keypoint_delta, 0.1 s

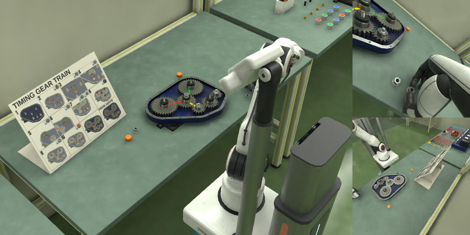R 351 1323 1637, 0 100 0, -73 0 69, 4, tips 24 46 155, 26 82 156, 9 61 103, -14 57 92, -30 56 83. Base. Camera 1322, 0 67 74, 100 0 0

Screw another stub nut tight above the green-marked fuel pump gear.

R497485500497499503503499496t501509497i501492497m500500495r500500496l501500496 B500500500
